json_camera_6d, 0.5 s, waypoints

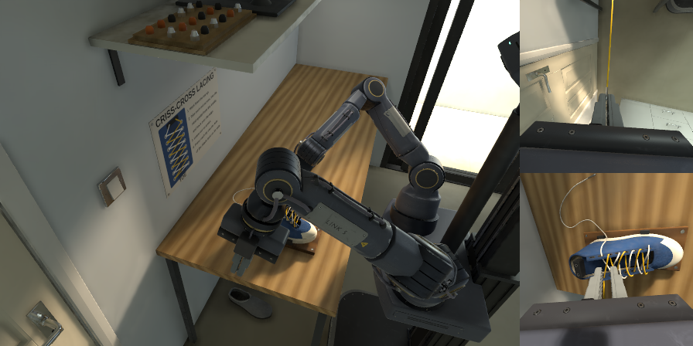R 85 74 1217, -34 63 70, 87 49 -2, 13. L -39 177 640, -30 77 56, 89 43 -12, 2. Base. Camera 1047, 0 -76 -65
{"right": {"position": [0.085, 0.074, 1.217], "rotation": [0.357, -0.606, 0.711, 0.872, 0.490, -0.020], "gripper": 0.013}, "left": {"position": [-0.039, 0.177, 0.640], "rotation": [0.332, -0.464, 0.821, 0.894, 0.432, -0.118], "gripper": 0.002}, "base": [0.000, 0.000, 0.000]}

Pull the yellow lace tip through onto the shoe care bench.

{"right": {"position": [0.087, 0.073, 1.215], "rotation": [0.357, -0.606, 0.711, 0.872, 0.489, -0.021], "gripper": 0.013}, "left": {"position": [-0.040, 0.177, 0.636], "rotation": [0.330, -0.462, 0.823, 0.895, 0.431, -0.117], "gripper": 0.003}, "base": [0.000, 0.000, 0.000]}
